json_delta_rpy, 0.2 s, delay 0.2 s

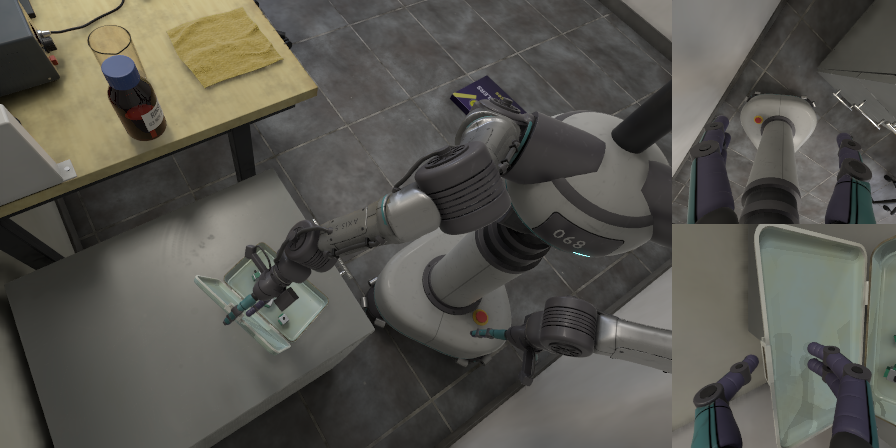R 419 -426 727, 64 -40 -66, -65 18 -74, 40, tips 0 -27 96, 8 24 97, -8 24 96. L 276 -8 707, 0 0 -100, 0 -100 0, 83, tips 0 50 96, 8 -49 97, -8 -49 97. Camera 516 -296 1363, -44 -8 -90, -41 91 12

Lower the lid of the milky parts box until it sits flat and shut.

{"right": {"position": {"x": 3.1, "y": -0.7, "z": -8.5}, "rotation": {"roll": -0.2, "pitch": -1.7, "yaw": 0.2}, "grip": 0.59, "index": {"index_x": 0.0, "index_y": 1.2, "index_z": 0.0}, "middle": {"middle_x": 0.0, "middle_y": 1.2, "middle_z": 0.0}}}
